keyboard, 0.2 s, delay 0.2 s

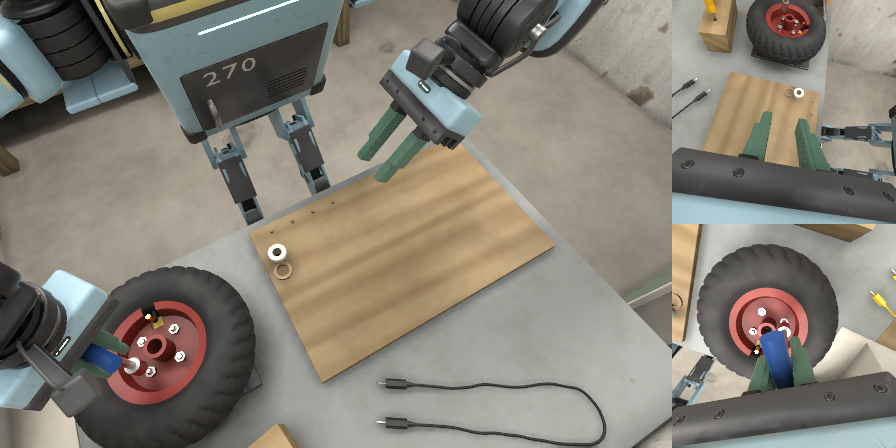R -277 447 80, 1 100 -1, -41 0 -91, 17. L 39 387 305, -59 74 -33, -49 0 87, 30. Base. Camera 620, -3 87 49, 100 3 0

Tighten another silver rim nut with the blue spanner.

R> a7 w12 q22 x17
